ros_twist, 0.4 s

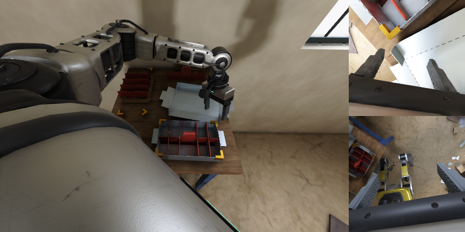R 338 -208 459, 0 0 -100, 0 -100 0, 110. L 450 146 49, -5 -25 -97, 22 94 -25, 82. Base. Head 42 54. Camera 94 49 464, 44 40 -81, 67 -74 0

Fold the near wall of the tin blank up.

right_twist: {linear: {x: 0.000, y: 0.000, z: 0.000}, angular: {x: 0.00, y: 0.00, z: 0.00}}
right_gripper: {position: 0.110}
left_twist: {linear: {x: -0.051, y: 0.126, z: 0.050}, angular: {x: 0.24, y: -0.25, z: -0.94}}
left_gripper: {position: 0.106}
cmd_vel: {linear: {x: 0.000, y: 0.000}, angular: {z: 0.000}}
head: {pan: 0.00, tilt: 0.00}
